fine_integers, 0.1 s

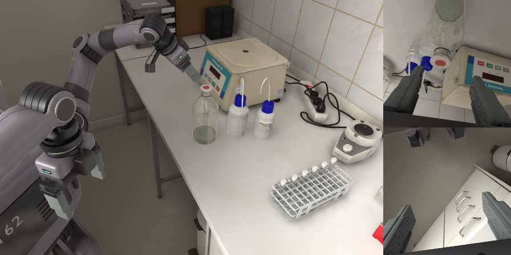R 275 47 314, 0 0 -100, 0 100 0, 94. L 287 587 304, 34 45 -83, -79 61 0, 66. Camera 611 -214 778, -28 72 -64, 93 37 0
27514,4653,31437,8,-31415,-36,9400,28680,58657,30430,-11351,23234,3547,6600

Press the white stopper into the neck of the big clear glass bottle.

done
